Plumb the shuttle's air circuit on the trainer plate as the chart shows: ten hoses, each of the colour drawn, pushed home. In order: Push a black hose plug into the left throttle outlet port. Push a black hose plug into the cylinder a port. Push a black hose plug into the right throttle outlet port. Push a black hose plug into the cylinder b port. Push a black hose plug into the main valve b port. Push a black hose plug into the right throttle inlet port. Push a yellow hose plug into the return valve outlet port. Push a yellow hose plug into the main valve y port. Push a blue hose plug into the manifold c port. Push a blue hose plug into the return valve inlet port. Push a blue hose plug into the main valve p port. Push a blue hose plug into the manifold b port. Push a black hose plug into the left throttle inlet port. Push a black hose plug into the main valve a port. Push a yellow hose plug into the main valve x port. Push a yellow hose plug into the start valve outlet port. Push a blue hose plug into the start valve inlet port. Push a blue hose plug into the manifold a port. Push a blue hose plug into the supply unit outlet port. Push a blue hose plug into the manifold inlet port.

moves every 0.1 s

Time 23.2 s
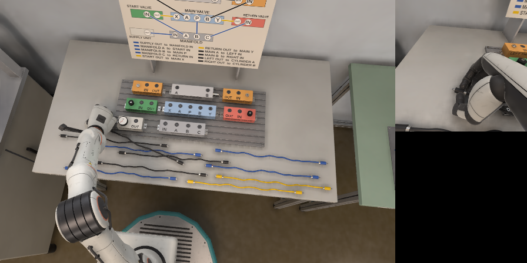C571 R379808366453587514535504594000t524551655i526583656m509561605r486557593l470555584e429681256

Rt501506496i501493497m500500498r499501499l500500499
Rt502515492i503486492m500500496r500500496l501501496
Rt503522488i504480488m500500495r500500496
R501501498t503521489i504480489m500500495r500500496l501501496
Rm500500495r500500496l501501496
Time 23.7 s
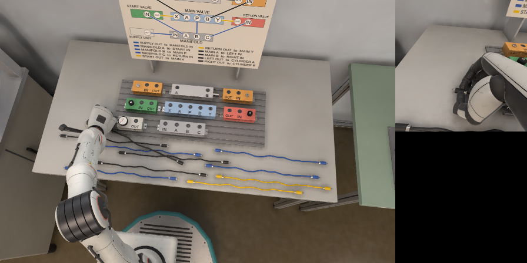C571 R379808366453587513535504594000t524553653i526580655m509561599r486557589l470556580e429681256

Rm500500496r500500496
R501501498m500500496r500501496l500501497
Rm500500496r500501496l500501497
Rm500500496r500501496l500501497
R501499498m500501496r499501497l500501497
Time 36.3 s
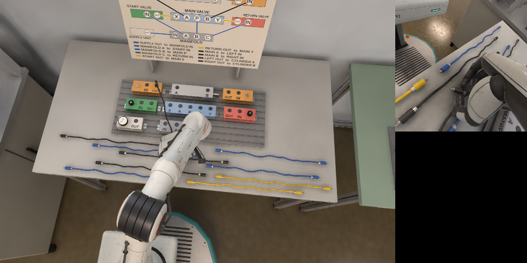C571 R478808319518598495404517479007t524546655i525588657m509562605r486557594l469555585e464681255

Rt500502500i500497500
Rt500505500i500495500
Ri500495500
Rt500504500i500495500
Rt500503500i501494500
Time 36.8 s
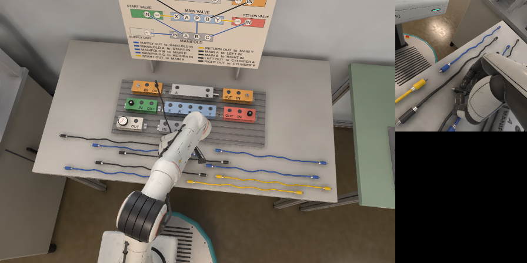C571 R478807319518598495404517479001t524551655i525583657m509562605r486557594l469555585e464681255

Rt501505496i502493496m500500498r500500499l501501499
Rt502514492i503486491m500500496r500500496l501501496
Rt503522487i504479486m500500495
Rt503521489i504481488m500500495r500500496l501501496
Rt503521489i504479488m500500495r500500496l501501496
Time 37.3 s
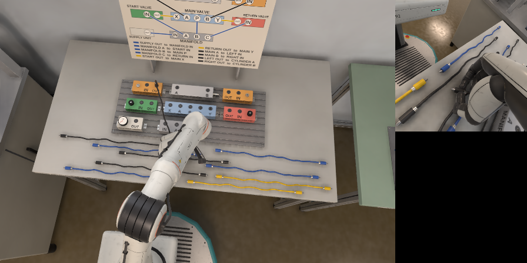C571 R478807319518598496404517479000t524553653i526580656m509562600r486557590l470556581e464681255

Rm500500496r500500496
Rm500500496r500501496l500501497
Rm500500496r500501496l500501497
Rm500500496r500501496l500501497
R500493499m500500496r499501496l500501497
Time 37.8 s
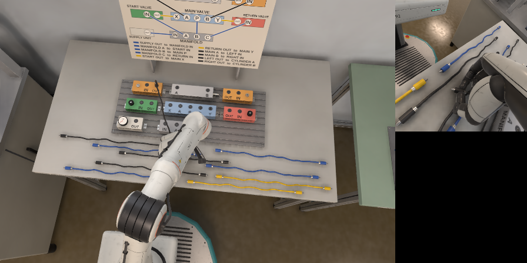C571 R478807319518598496404517479000t524553653i526580656m509562593r486558583l470558575e464681255

R500485500
R498477503503501501500m500501497r499502498l500501498
R496474508506502503500
R493476516512503506500
R490482523517504509500t504521490m500501500r500502499
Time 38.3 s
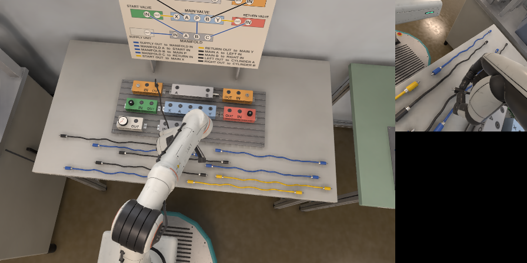C571 R476796324514599505403514483000t524553653i526580656m509563589r486560580l469559572e462678249

R489484529521506510500
R489484533523507509500
R490485536524508509500
R490486538524508508500
R491488540524510506500
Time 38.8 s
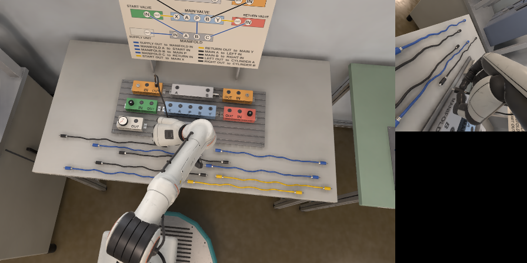C571 R469788345502590544400502500000t524553653i526580656m509564589r486561580l469559572e461675242

R493489542524512505500
R495492546524513503500
R497494549522514501500
R499497552520516498500
R502498552518518496500
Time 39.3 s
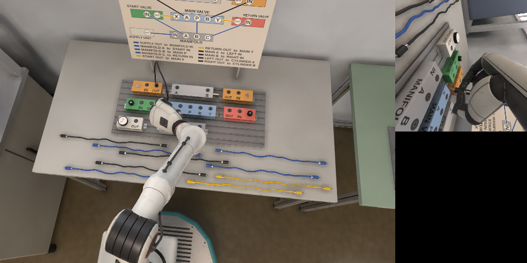C571 R468783370512569572402495521000t524553653i526580656m509564589r486561580l469559572e460675245

R506502551514518494500
R509504550510518493500
R509505545507517494500
R509505538505515495500
R508505529503511496500
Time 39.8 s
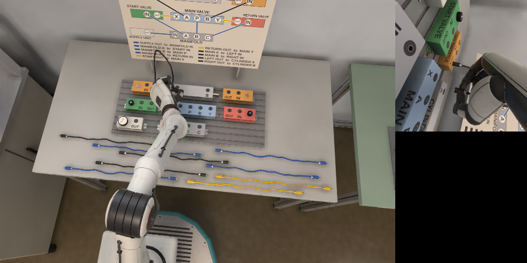C571 R475784399545552573415499553000t524553653i526580656m509564589r486561580l469559572e457682258

R507504520502508497500
R504502511
R501501503501501499500
R500499499
hold
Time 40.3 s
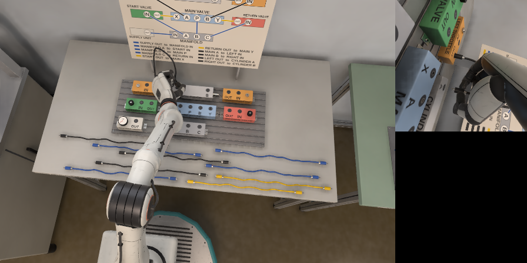C571 R477785405552550570419500559000t524553653i526580656m509564589r486561580l469559572e456684263

hold
hold
R502503501501500502500
R504506502503501504500
R504508501503501504500
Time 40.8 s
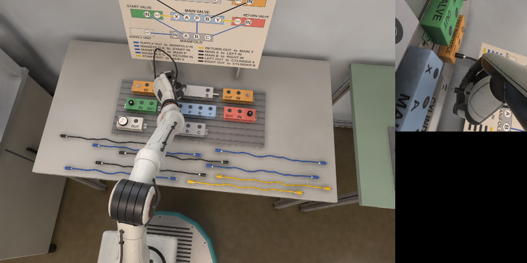C571 R478787405550550571420495560000t524553653i526580656m509564589r486561580l469559572e457686264

R501507500
R500505499
R500505499
R500505499
R500504499
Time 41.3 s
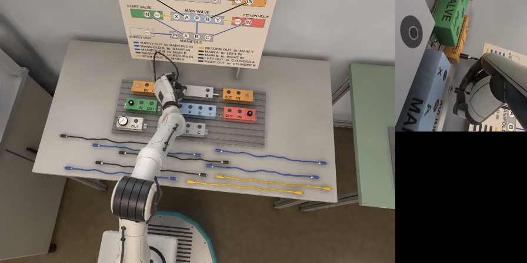C571 R478790406550549571420494560000t524553653i526580656m509564589r486561580l469559572e458687266

R500502497
R500503496
hold
hold
hold
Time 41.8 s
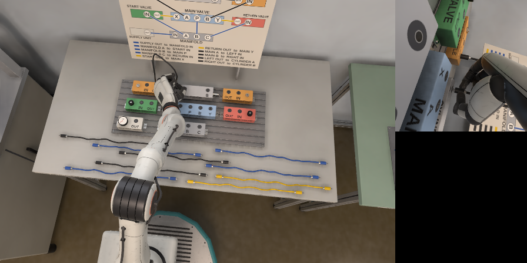C571 R478791405550549571420494560000t524553653i526580656m509564589r486561580l469559572e458687266

R501502498
R502504498
R502507497
R503509497
R503511496
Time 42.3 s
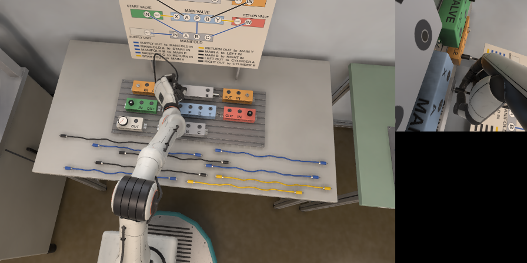C571 R478792405550549572420494560000t524553653i526581656m509564589r486561580l469559572e458688267

R503513496
R503514496
R504514497
R504510497499500500500
hold
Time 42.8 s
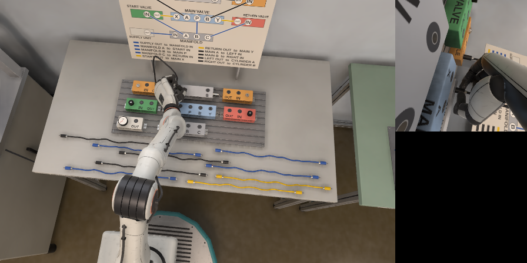C571 R478793405549549572420493559000t523553653i526581656m509564589r486561580l469559572e458688268

hold
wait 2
R503508498
R502505498
R502503498500500500500
R502501499
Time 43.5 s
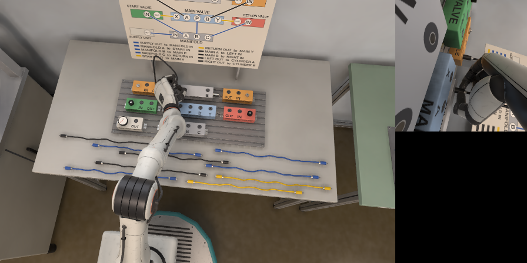C571 R478793405549549572420493559000t524553653i526581656m509564589r486561580l469559572e458688267

R501499499
R501498499
R501498499
hold
hold
Rt501511495i502489494
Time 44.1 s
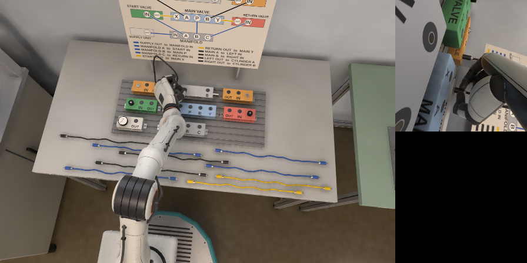C571 R478792405549549572420493559000t525553654i526581656m509564589r486561580l469559572e458688267

Rt499500500i500499500
Rt500499500i500501500
Rt500499500i500501500
R501498500t500498499i500501499
Rt500498499i500502499
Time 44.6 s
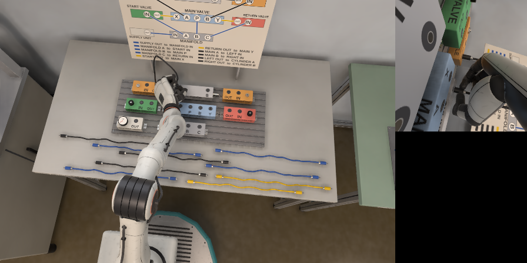C571 R478792405549549572420494559002t524550654i526583656m509564589r486561580l469559572e458688267

Rt500495500i499505500m500499506r500497504l501498504
Rt500495501i499505500m500498510r500496505l500498504
Rt500498501i499503500m500498511r500498509l501497508
Rm500500508r500499505l500499505
R497496495i500499500m499500506r500500503l500500505
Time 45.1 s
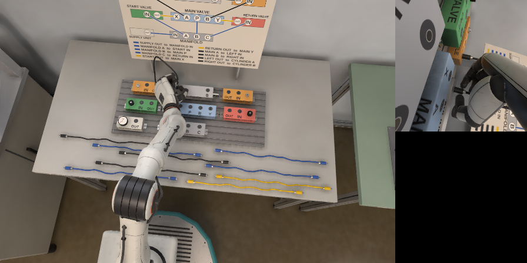C571 R478792405549549572420494559007t524546654i525588656m509562602r486558588l469556580e458688267

R492490487r500500503l500500502
R486484481500501502500r500500503l501500502
R482483478500503504500m500501501r500500503l501500502
R476486478500506508500m500501501r500500503l501500502
R471490477499510514500
